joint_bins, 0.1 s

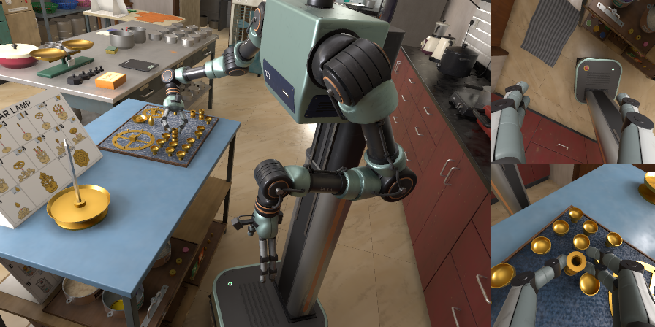R joints 1 51 53 94 -94 -51, 344 -488 851, 1 70 -71, 96 18 19, 22, tips 0 -16 145, 12 27 147, -12 20 145. L joints -40 0 140 0 -100 89, 203 236 876, 0 0 -100, -1 -100 0, 126, tips 0 75 145, 12 -74 147, -12 -74 147. Torso joints 799. Base. Camera 456 764 1526, -28 -79 -55, -96 27 10

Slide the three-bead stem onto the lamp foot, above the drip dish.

124 132 135 133 129 132 16 128 128 128 128 128 128 128 128 128 128 128 128 128 128 128 255 128 128 128 128 128 128 128 128 128 128 128 128 128
